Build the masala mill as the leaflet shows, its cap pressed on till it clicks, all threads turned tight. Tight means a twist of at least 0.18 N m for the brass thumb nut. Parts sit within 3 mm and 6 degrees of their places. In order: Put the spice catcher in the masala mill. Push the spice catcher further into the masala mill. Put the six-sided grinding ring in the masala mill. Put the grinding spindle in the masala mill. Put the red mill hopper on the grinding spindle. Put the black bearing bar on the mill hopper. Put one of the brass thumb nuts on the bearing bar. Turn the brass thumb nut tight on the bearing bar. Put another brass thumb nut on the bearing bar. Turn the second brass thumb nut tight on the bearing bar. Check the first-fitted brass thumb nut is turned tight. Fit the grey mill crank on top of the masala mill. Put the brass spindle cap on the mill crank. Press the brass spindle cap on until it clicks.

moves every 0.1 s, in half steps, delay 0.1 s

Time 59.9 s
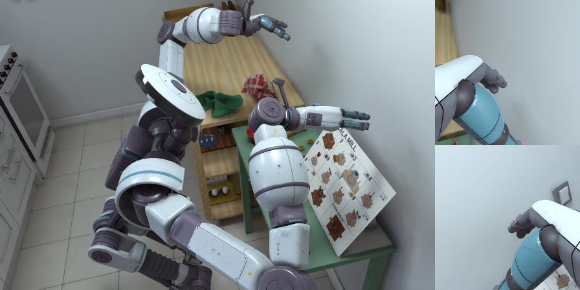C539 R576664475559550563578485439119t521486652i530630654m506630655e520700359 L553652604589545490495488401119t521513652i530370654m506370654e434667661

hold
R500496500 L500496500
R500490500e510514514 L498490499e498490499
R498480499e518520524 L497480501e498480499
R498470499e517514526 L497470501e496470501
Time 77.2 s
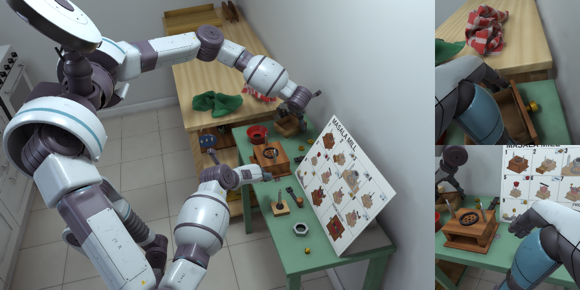C539 R503742496491582557599500516119t521486652i530630654m506630654e445704351 L565765608520597511551500414118t522511652i533373655m509372654e476658612

R500500500 Lt500492501i500509500m500510500
Lt500494500i500509500m500510500
L500500500t500495500i500504500m500505500
Li500504500m500505500
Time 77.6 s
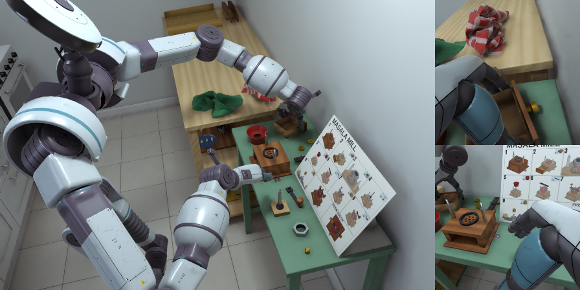C539 R503742496491582557599500516119t521486652i530630654m506630654e445704351 L565765608520597511551500414096t522500653i533384655m509384654e476658612

Lt500494501i500502500m500503500
Lt500484501i500507501m500508500
Lt501473500i500511501m500512499
L500496500t501473500i499512501m500513499
L500476500i499513500m500514499
L496454499501504498500m500513499
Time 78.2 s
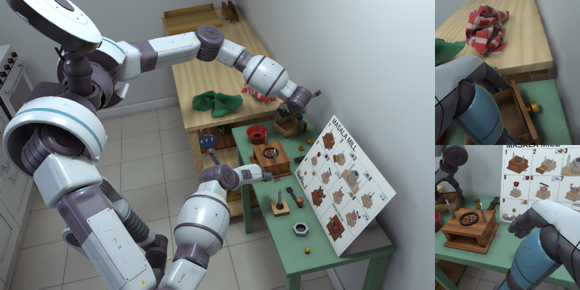C539 R503742496491582557599500516119t521486652i530630654m506630654e445704351 L565765608520597511551500414092t522497653i533385655m509385654e476658612

L475438492501520498500t501475500i500512501
L450436485500538500500t500476500i500511501m500512500e443448568
L429434480499554502500t500477500m500511500e422444583
L422434476499562502500t500478500i499510501e407448584
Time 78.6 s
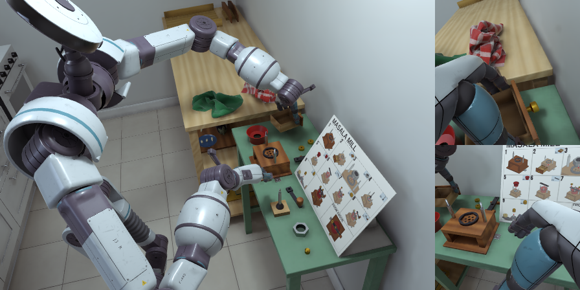C539 R503742496491582557599500516119t521486652i530630654m506630654e445704351 L559752606522597508535500406092t522497654i534385655m509385654e469651621

L418436474500564500500t501478500i499511501e395456582
L420438473500564500500e388464576
L418440473499564502500e381470572
L420436473497564501500e375476564
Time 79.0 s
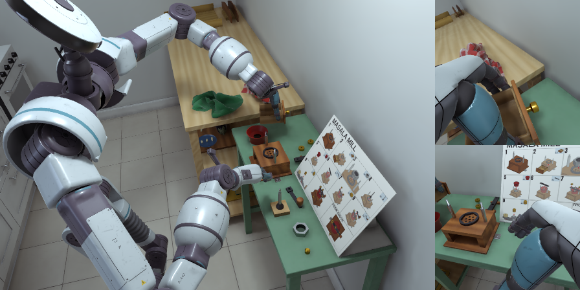C539 R503742496491582557599500516119t521486652i530630654m506630654e445704351 L542739600524597499491501400092t521497653i534385655m509385655e449642637

L420436475497564501500
L422436474497566501500
L423442472499566502500
L422448467498566499500
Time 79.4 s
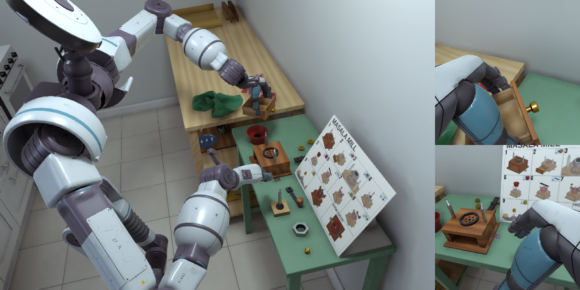C539 R503742496491582557599500516119t521486652i530630654m506630654e445704351 L526726594520597488447501415092t521497653i534385655m509385655e423638649

L425458460498564499500
L425468452497564501500
L427478444497566501500
L427488438497566501500t502477500m499512499
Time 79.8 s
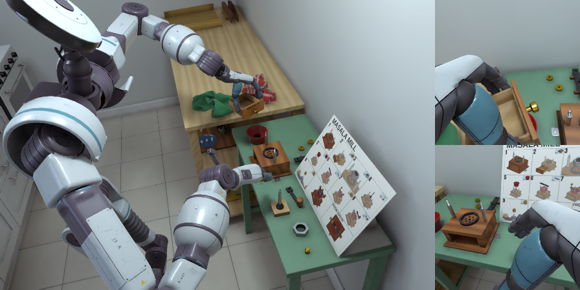C539 R503742496491582557599500516119t521486652i530630654m506630654e445704351 L510718585513597481415501447092t521497653i534385655m509385655e397640654

L427496433497564501500e428510503
L430498430497564501500e442510499
L432502429497566501500
L435506427497566501500
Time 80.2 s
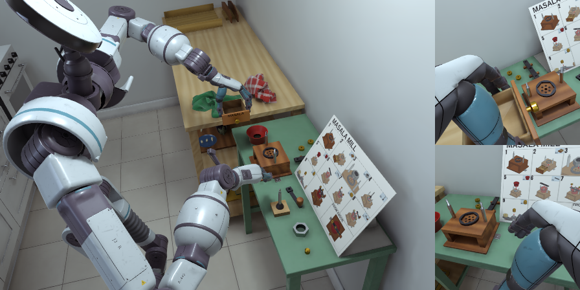C539 R503742496491582557599500516119t521486652i530630654m506630654e445704351 L495717570503597477401501490092t522497654i533385655m509385654e382641655

L446516433497566501500
L459528435497566501500
L480544443497564501500
L495560448497564501500
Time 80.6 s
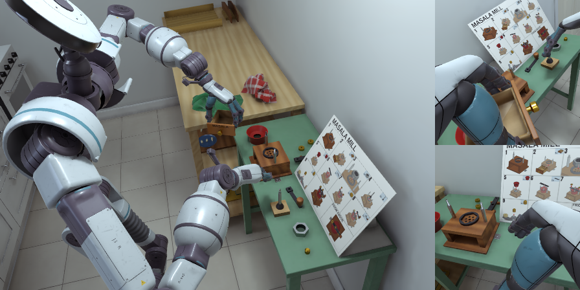C539 R503742496491582557599500516119t521486652i530630654m506630654e445704351 L483720557493597478407501536092t522497654i533385655m509385654e381640655

L514576454499566504500
L528588458499566504500
L536594459499564502500e654514475
L538596459500564500500e656516465
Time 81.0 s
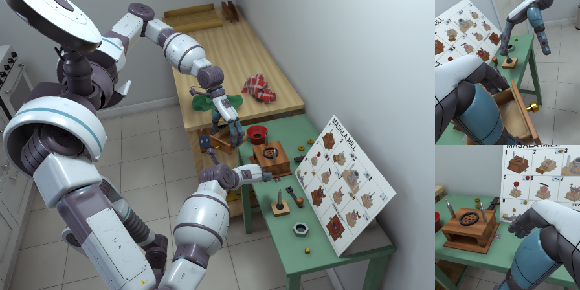C539 R503742496491582556599500516119t521486652i530630654m506630654e445704351 L485736548483597484432500573092t522497654i533385655m509385654e402641654

L537594461500564500500t500478500
L535592463500562500500
L527582468500550500500
L519562479500536500500
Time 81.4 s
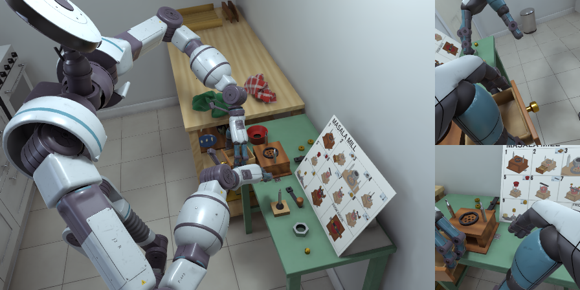C539 R503742496491582556599500516119t521486652i530630654m506630655e445704351 L492755540477597492470501595092t522497654i533385655m509385654e433646645

L509536490501518498500e540516479
L503512497501506498500
hold
hold
